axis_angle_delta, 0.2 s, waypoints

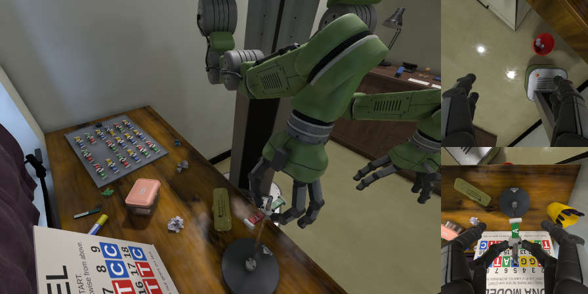R 594 70 265, 15 -10 -98, 58 82 0, 93, tips 18 -56 147, 18 54 149, -18 19 146, -18 -17 145. L 359 390 156, 0 0 -100, 0 -100 0, 126, tips 18 74 147, 18 -74 147, -18 -74 147, -18 74 147. Base. Camera 840 27 579, -76 -19 -63, -27 96 3

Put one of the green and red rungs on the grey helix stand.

right position: 0.0 0.0 -4.5; rotation: -0.60 -0.80 0.00 9.1; gripper: 9.4; thumb: 0.0 -0.1 -0.1; index: 0.0 0.0 0.0; middle: 0.0 -1.6 -0.6; ring: 0.0 1.6 -0.7
left position: 0.0 0.0 0.0; rotation: 0.71 -0.71 -0.02 0.1
base: 0.0 0.0 0.0
